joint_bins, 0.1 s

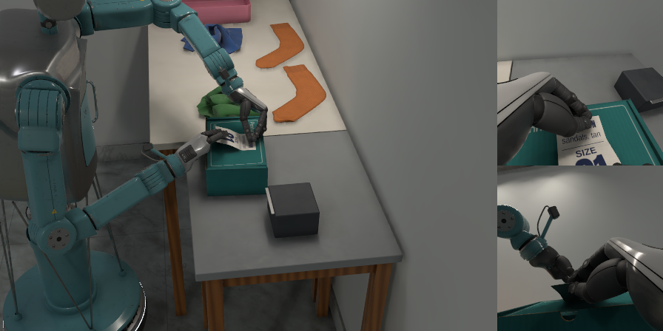R joints 2 17 -26 116 64 13 -13, 497 -71 118, 70 70 -17, 55 -37 75, 0, tips 15 41 124, 22 49 125, 4 61 125. L joints 101 17 -104 85 69 -34 102, 588 -81 110, -16 -70 -70, -97 -1 24, 0, tips 15 -41 124, 22 -51 126, 4 -50 124. Torso joints 236. Base. Camera 387 -1530 1119, 10 79 -60, 99 -13 0

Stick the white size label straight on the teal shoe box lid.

128 128 128 128 128 128 128 0 128 128 128 128 128 128 128 128 128 128 129 128 131 125 128 131 0 128 128 128 128 128 128 128 128 128 128 128 128 128
